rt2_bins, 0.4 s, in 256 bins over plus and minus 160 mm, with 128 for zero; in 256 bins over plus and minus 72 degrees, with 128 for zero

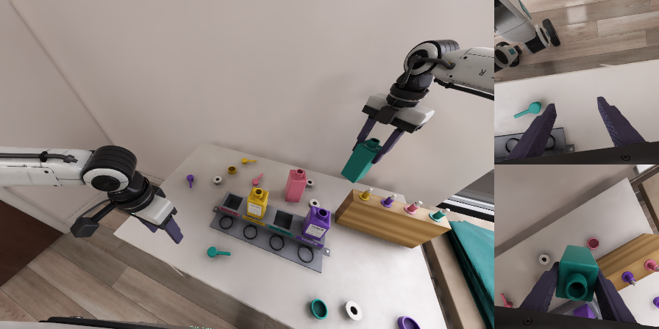R 581 -331 243, -1 0 -100, -82 -57 1, 55. L 321 250 128, 0 0 -100, 28 96 0, 72. Base. Camera 151 8 586, 71 7 -71, 10 -100 0

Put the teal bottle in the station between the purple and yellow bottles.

0 127 181 162 128 128 198 154 128 128 128 128 128 128 112 128 128 128
